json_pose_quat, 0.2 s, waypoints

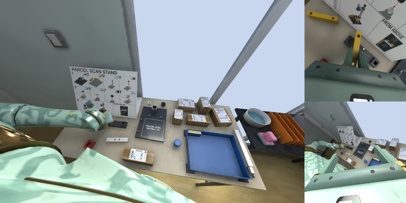R 358 -204 468, 33 83 -45, 81 -50 -32, 110. L 297 393 78, 35 37 -86, 69 -72 -3, 15. Base. Head 22 49. Camera 129 30 594, 60 25 -76, 38 -92 0
{"right": {"position": [0.358, -0.204, 0.468], "rotation": [0.368, -0.780, -0.340, -0.375], "gripper": 0.110}, "left": {"position": [0.297, 0.393, 0.078], "rotation": [0.113, -0.895, -0.356, -0.242], "gripper": 0.015}, "base": [0.000, 0.000, 0.000], "head": [0.391, 0.864]}

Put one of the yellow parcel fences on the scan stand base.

{"left": {"position": [0.320, 0.342, 0.073], "rotation": [0.089, -0.916, -0.282, -0.271], "gripper": 0.001}, "head": [0.389, 0.862]}
